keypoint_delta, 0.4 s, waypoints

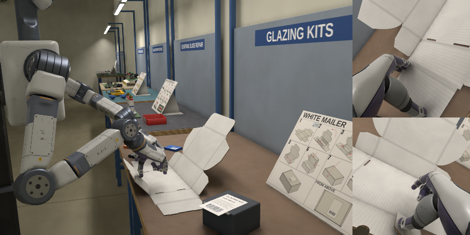R -95 420 1162, -8 97 25, 95 0 30, 50, tips 14 2 124, 15 90 125, 6 43 75, -10 40 66, -21 39 60. L -138 465 1467, 3 100 0, -98 3 19, 96, tips 15 11 122, 21 -106 124, 4 -106 125, -13 -107 122, -28 -104 102. Base. Camera 480, -1 18 98, 100 3 0

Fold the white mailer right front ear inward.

R539474487504499500496499498t500500500m500500500l500500500 L497522504502498497485504501t500495501m500512503 B500500500
